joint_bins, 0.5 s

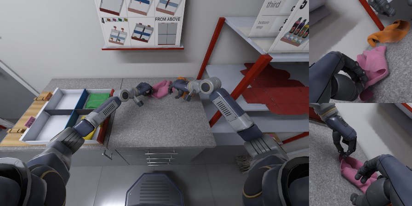R joints 48 52 -71 90 63 -55 -17, 571 -117 123, 17 17 -97, 70 67 24, 28, tips 15 25 125, 24 68 125, 6 69 126, -10 40 66, -21 39 60. L joints 31 47 -74 66 75 -24 -34, 644 30 50, 34 -32 -88, -65 60 -47, 0, tips 16 -48 121, 24 -54 124, 6 -51 122, -10 -43 56, -22 -42 51. Torso joints 650. Base. Head 0 52. Camera 110 -1 634, 61 0 -79, 0 -100 0

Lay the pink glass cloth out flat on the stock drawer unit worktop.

128 128 128 128 128 128 128 75 128 128 128 128 128 128 128 128 128 128 128 128 128 128 128 146 123 124 157 75 110 181 0 128 128 128 128 128 128 128 128 128 128 128 128 128 128 128 128 128 128 128 128 128
